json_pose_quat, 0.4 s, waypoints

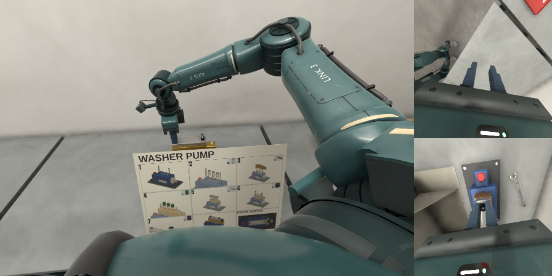R 516 -140 176, 0 0 -100, 95 -32 0, 12. L 469 372 270, 0 1 -100, 100 0 0, 28. Base. Head -30 45. Camera 100 -40 588, 61 -35 -71, -50 -87 0
{"right": {"position": [0.516, -0.140, 0.176], "rotation": [0.001, -0.813, -0.583, 0.002], "gripper": 0.012}, "left": {"position": [0.469, 0.372, 0.270], "rotation": [0.003, -0.707, -0.707, -0.002], "gripper": 0.028}, "base": [0.000, 0.000, 0.000], "head": [-0.519, 0.784]}

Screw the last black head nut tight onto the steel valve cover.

{"right": {"position": [0.516, -0.140, 0.178], "rotation": [0.001, -0.812, -0.583, 0.003], "gripper": 0.027}, "left": {"position": [0.468, 0.372, 0.270]}}
